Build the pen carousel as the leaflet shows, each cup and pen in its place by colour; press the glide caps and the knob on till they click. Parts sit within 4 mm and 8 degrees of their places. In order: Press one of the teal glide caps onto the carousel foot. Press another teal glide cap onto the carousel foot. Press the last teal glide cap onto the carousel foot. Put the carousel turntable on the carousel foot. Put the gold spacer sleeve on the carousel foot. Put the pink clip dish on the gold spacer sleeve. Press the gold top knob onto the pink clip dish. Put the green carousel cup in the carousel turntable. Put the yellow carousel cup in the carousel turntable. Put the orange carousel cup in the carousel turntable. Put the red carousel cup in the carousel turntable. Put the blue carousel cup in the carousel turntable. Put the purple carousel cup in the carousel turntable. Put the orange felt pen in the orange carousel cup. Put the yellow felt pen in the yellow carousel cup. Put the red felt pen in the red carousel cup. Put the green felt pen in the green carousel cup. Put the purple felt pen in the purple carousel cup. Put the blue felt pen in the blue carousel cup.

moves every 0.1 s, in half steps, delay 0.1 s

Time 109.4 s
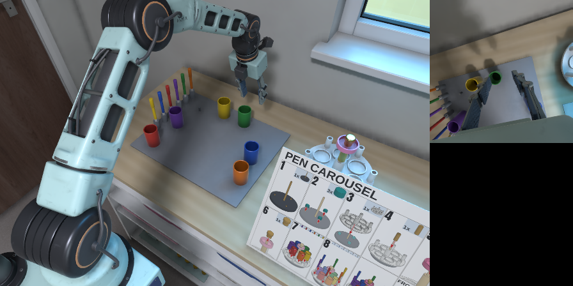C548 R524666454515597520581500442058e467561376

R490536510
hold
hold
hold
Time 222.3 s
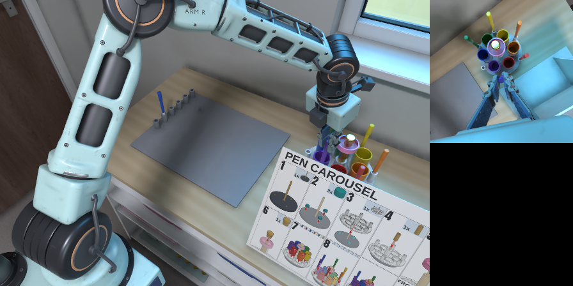C548 R567647383521597515558500419012e473545358

R500506500
R503512501
R503516501
R500514500
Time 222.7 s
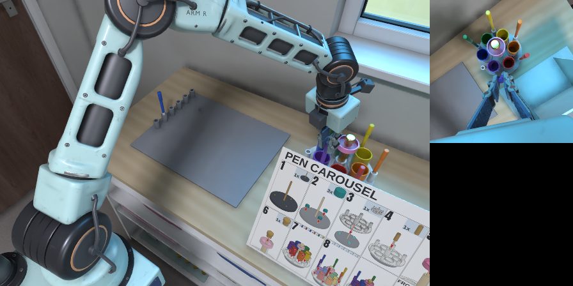C548 R567648383521597515558500419012e473546359

R500516500
R500520500
R500532500
R498540501
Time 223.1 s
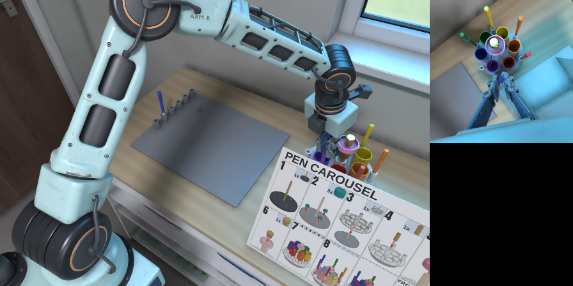C548 R567653383521597515558500419012e475547359

R498540501
R500532500
R500516500
hold
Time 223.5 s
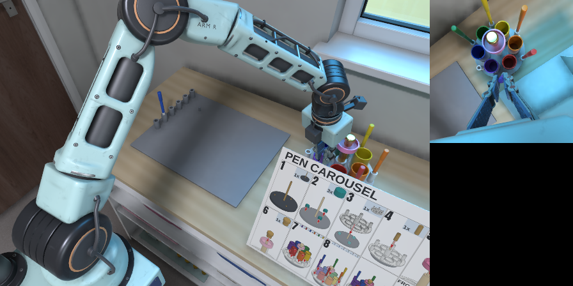C548 R567660383521597515558500419012e477549361

hold
R500504500500500500500
hold
hold
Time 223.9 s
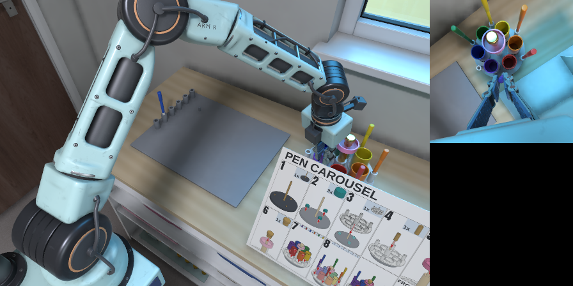C548 R567660383521597515558500419012e477549361

hold
hold
hold
hold
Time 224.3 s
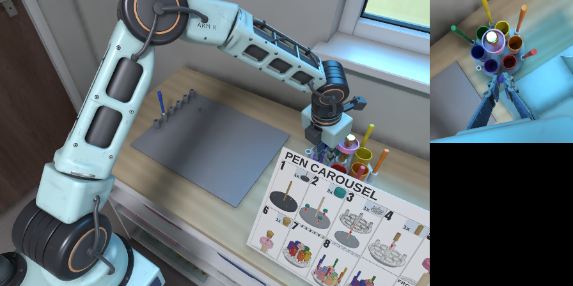C548 R567660383521597515558500419012e477549361

hold
hold
hold
hold
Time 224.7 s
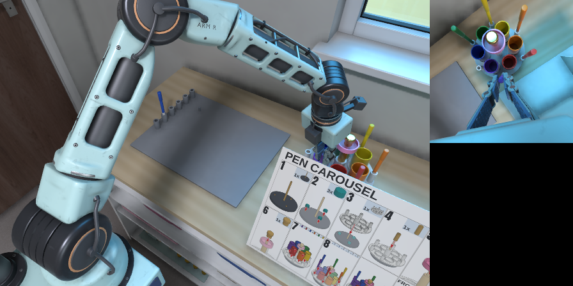C548 R567660383521597515558500419012e477549361

hold
hold
hold
hold
